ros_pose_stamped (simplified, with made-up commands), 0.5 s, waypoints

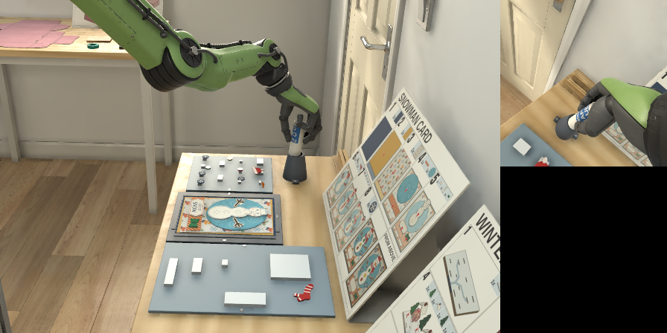R 530 -513 99, 0 4 -100, 43 -90 -4, 21, tips 16 27 124, 23 62 125, 6 65 126, -10 42 58. Base. Camera -705 -742 645, 86 24 -45, 28 -96 2
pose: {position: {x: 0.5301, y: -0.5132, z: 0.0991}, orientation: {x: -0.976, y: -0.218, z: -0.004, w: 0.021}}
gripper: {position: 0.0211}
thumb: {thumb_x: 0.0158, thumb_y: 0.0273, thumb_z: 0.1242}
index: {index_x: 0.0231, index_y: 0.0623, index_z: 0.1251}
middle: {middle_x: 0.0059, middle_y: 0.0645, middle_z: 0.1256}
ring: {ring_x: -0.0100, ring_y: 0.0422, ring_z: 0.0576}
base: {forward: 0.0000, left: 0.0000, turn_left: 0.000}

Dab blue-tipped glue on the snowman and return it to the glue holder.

pose: {position: {x: 0.5268, y: -0.5162, z: 0.0971}, orientation: {x: -0.976, y: -0.218, z: -0.003, w: 0.021}}
gripper: {position: 0.0060}
thumb: {thumb_x: 0.0152, thumb_y: 0.0345, thumb_z: 0.1229}
index: {index_x: 0.0230, index_y: 0.0592, index_z: 0.1244}
middle: {middle_x: 0.0057, middle_y: 0.0614, middle_z: 0.1251}
ring: {ring_x: -0.0099, ring_y: 0.0414, ring_z: 0.0580}
base: {forward: -0.0003, left: 0.0000, turn_left: 0.000}
